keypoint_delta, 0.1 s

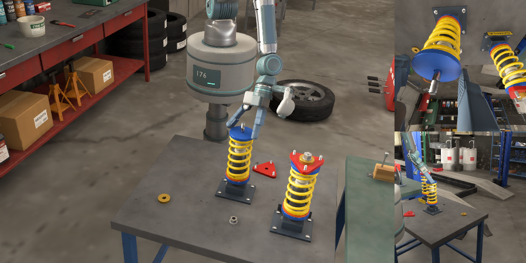R 216 692 1103, -20 85 -49, 80 -15 -58, 90. Base. Camera 972, 2 53 85, 100 -3 0

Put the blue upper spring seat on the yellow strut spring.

R500499500500501500500501500 B500500500
